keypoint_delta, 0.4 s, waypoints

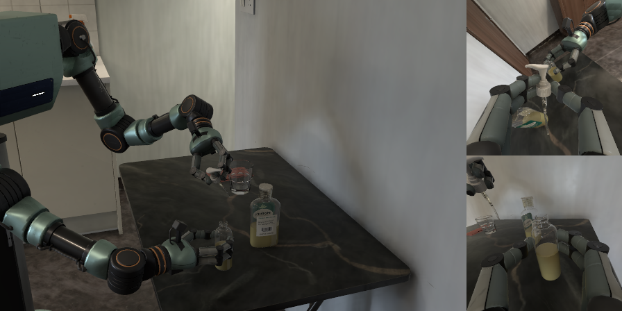R -25 581 959, 79 6 62, 61 6 -79, 33, tips 0 -23 145, 12 26 146, -12 29 146. L -43 481 1089, 24 46 -85, -86 52 4, 14, tips 0 17 144, 12 -13 146, -12 -16 146. Camera 1427, 0 36 93, 100 -1 0

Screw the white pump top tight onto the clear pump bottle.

R502500508514498483494497505t500526489i500478493m500480494 L514485430537405473516433489t500482493i500513495m500514495
